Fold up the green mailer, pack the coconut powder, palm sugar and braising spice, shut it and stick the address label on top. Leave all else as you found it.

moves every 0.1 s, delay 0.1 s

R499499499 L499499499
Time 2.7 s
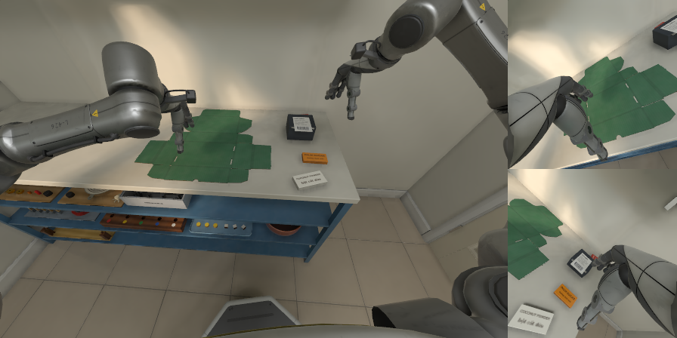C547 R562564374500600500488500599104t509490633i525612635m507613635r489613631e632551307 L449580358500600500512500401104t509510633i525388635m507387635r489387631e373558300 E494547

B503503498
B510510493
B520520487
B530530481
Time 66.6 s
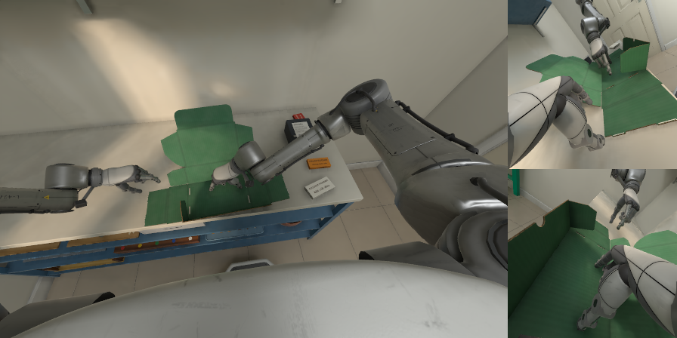C556 R470667336500600500400500497075t509489632i516613634m506547580r489544571e570571342 L394658336527596513415530457046t512492633i516407635m506453580r489456572e352549269 E492556

L523503534
L527501511
Ri500498501 L521500486e497498496
L514499471
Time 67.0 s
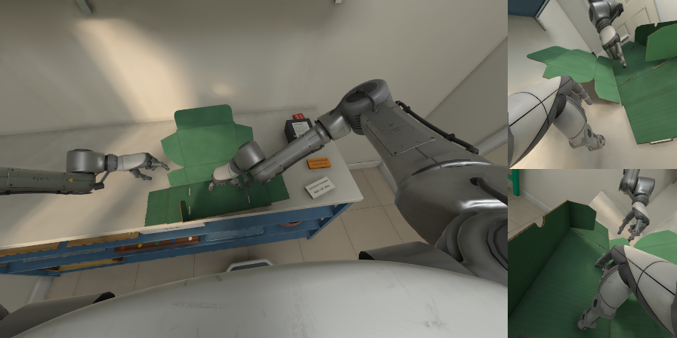C556 R470667336500600500400500497075t509489632i517614633m506547580r489544571e570571342 L399660349526596513415529457046t512492633i516407635m506453580r489456572e357554279 E492556

Ri500497501 L511499468
L511499467504497501500
L512500467508493504500
Ri501497501 L512498473509492505500
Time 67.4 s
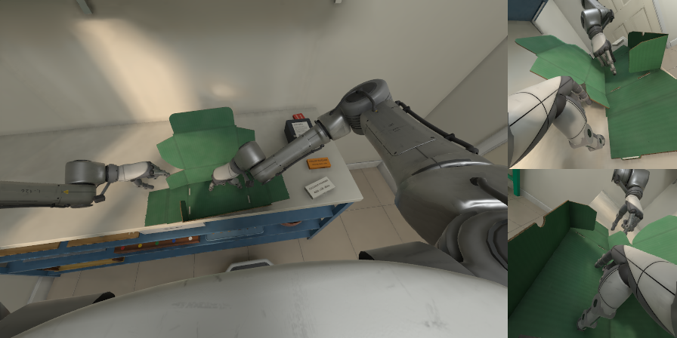C556 R470667336500600500400500497075t509489632i516613634m506547580r489544571e570571342 L404660338525596516416529455046t512492633i515407635m506453580r489456572e352552269 E492556

L511498480508494505500
Ri501496501 L512499486507495504500
L512499488506495503500i501499500
Ri501494502 L514499487506495503500i501499499
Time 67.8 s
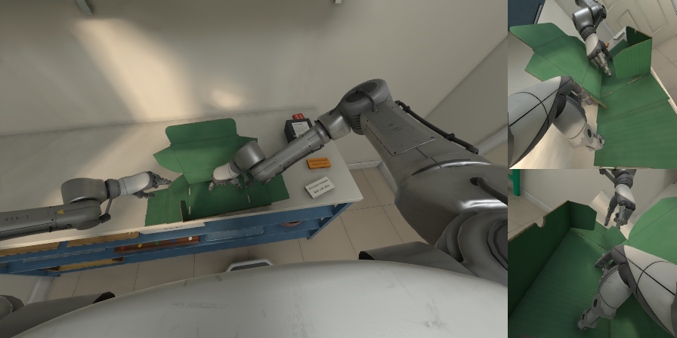C556 R470667336500600500400500497075t509489632i516613634m506547580r489544571e570571343 L409659330516594529418529450046t512492633i516407635m506453580r489456572e347561247 E492556

Ri501493502 L517499487506494504500
Ri501491503 L519499487506493504500
Ri501489503 L523499489507492504500i501499500
Ri501488503 L529499492509491505500
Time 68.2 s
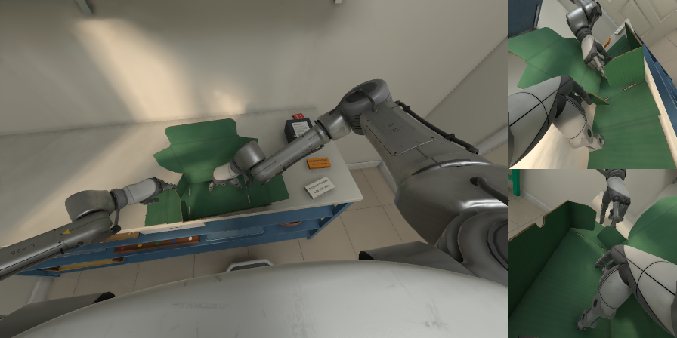C556 R470667337500600500400500497075t509489632i516613634m506547580r489544571e570571343 L415659325509593536421529446046t512492633i516407634m506453580r489456572e351582226 E492556

Ri501487503 L532499498509490506500
Ri501486503 L531498505508489506500i500499501
L530499512508490506500
L528500517507490506500
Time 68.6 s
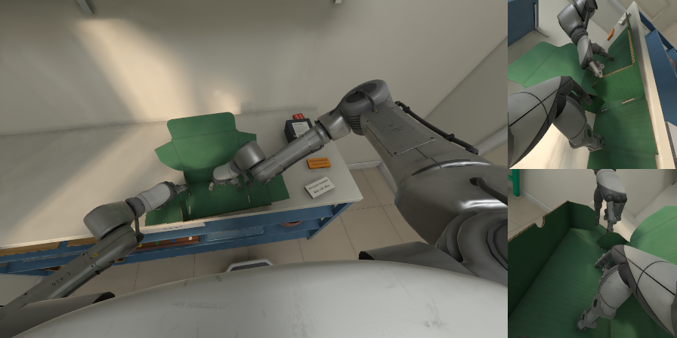C556 R470667337499600500400499497075t509489632i516612634m506547580r489544571e570571343 L425658324496588547426529439046t512492633i517406634m506453580r489456572e367609211 E492556

R502509499 L524503521506491505500
L520505523504492503500
L514508525502494502500
L509509526502496501500
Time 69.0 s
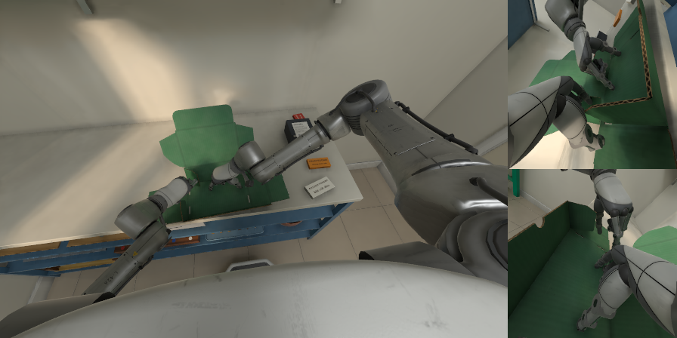C556 R470667337499600500400499497075t509488632i516611634m506547580r489544571e570572343 L434659332484584552432529432046t512492633i517406635m506453580r489456572e387628212 E492556

L505507519501498501500
L502503508i499500499
L501501501
Ri502487503
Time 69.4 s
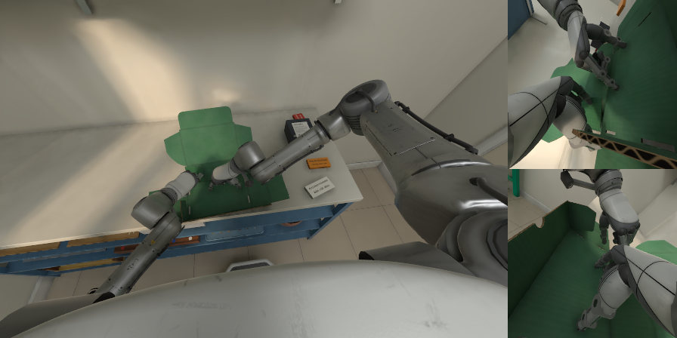C556 R470667336499600500400499497075t509488632i516611634m506547580r489544571e570572342 L436662340481583552435529430046t512492633i517406635m506453580r489456572e393633218 E492556

hold
L500499500
L498491493500501500500
L495478483499503499500
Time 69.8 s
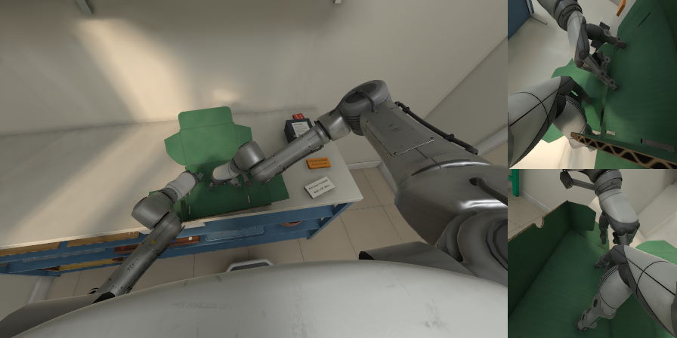C556 R470667337499600500400499497075t509488632i517611634m506547580r489544571e570572343 L436661339481583553435529430046t512492633i516407634m506453580r489456572e393633218 E492556

L489472477498505498500i500500501
L483472476498507497500
L486481483498506498500
L494491492
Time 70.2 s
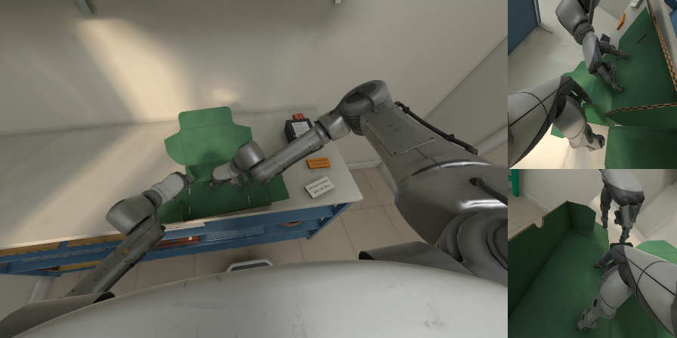C556 R470667337499600500400499497075t509489632i517611634m506547580r489544571e570572343 L431651330487584552430530435046t512492633i516406635m506453580r489456572e381624214 E492556

hold
Ri501487503
hold
hold
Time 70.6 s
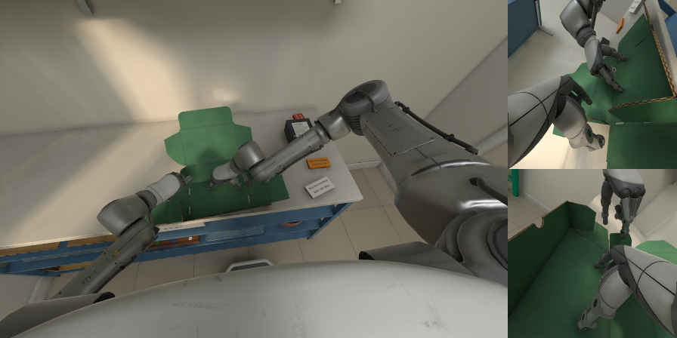C556 R470667337499600500400499497074t509489632i517611634m506547580r489544571e570572343 L431650329488585552430529435046t512492633i516406635m506453580r489456572e376620213 E492556

hold
hold
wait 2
L499499498499501499500
L488492491497504497500
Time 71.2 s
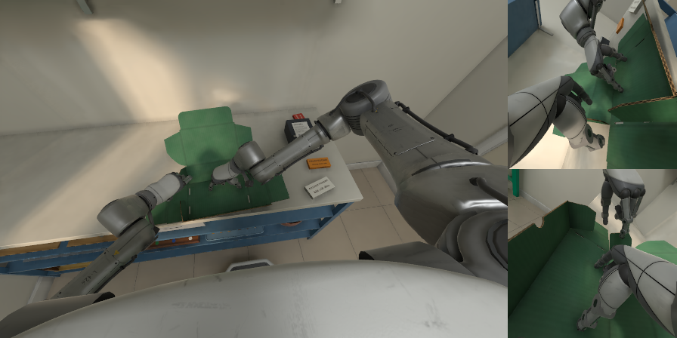C556 R470667337499600500400499497074t509489632i516611634m506547580r489544571e570572343 L431650329488585551430529435046t512492633i516406635m506453580r489456572e376620213 E492556

L479486486494507495500
L483488488495506496500
L493494495
hold
